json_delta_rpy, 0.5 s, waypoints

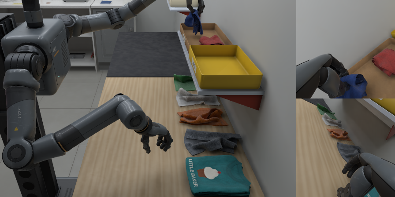R 513 -297 116, 0 0 -100, 82 57 0, 37, tips 17 20 123, 26 74 124, 6 74 124, -15 74 121. L 749 372 444, 21 0 -98, -98 2 -21, 5, tips 12 -39 122, 25 -59 125, 6 -62 125, -13 -54 121. Base. Camera 477 -1061 782, 1 86 -51, 100 -1 0

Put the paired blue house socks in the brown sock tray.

{"right": {"position": {"x": -0.2, "y": 0.1, "z": 0.2}, "thumb": {"thumb_x": 0.2, "thumb_y": 0.5, "thumb_z": 0.0}, "index": {"index_x": -0.1, "index_y": 0.1, "index_z": 0.0}, "middle": {"middle_x": 0.0, "middle_y": 0.1, "middle_z": 0.0}, "ring": {"ring_x": 0.1, "ring_y": 0.1, "ring_z": 0.0}}, "left": {"position": {"x": 47.9, "y": -0.4, "z": -62.6}, "rotation": {"roll": 0.3, "pitch": -0.6, "yaw": 0.0}, "grip": 0.00, "thumb": {"thumb_x": 9.4, "thumb_y": -33.8, "thumb_z": -17.7}, "index": {"index_x": -2.0, "index_y": 21.8, "index_z": -10.0}, "middle": {"middle_x": 0.0, "middle_y": 13.8, "middle_z": -6.1}, "ring": {"ring_x": 0.9, "ring_y": 5.8, "ring_z": -2.6}}}
